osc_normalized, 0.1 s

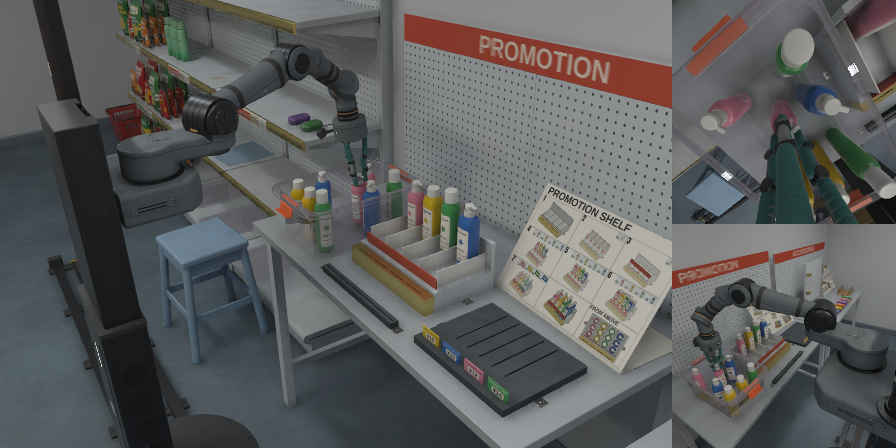R 709 125 147, 10 -4 -99, 8 -100 5, 27. Base. Camera -271 -1465 944, 44 78 -45, 86 -51 -5

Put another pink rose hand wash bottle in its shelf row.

[-0.002, -0.004, 0.132, 0.000, 0.000, 0.000, 1.00, 0.000, 0.000, 0.000]
